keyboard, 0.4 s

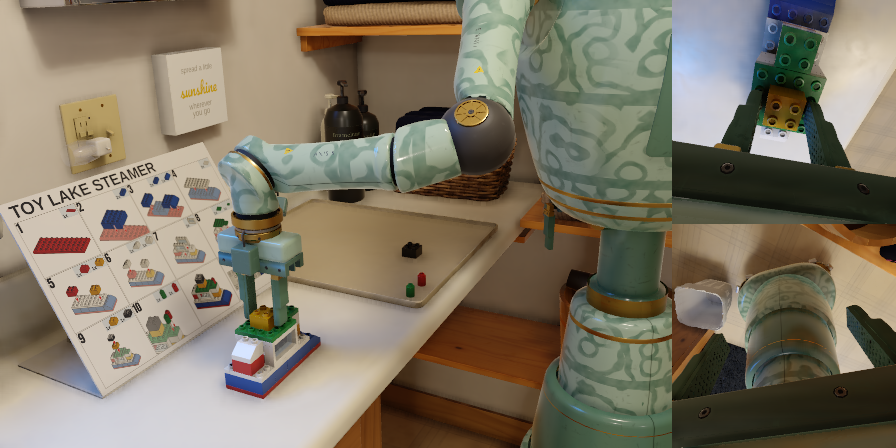R 476 508 1260, 0 100 0, 99 0 12, 110. L -120 427 835, -1 100 0, 88 1 -48, 40. Base. Camera 522, -2 34 94, 100 5 0

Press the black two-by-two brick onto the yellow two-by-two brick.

L> d21 r34 w35
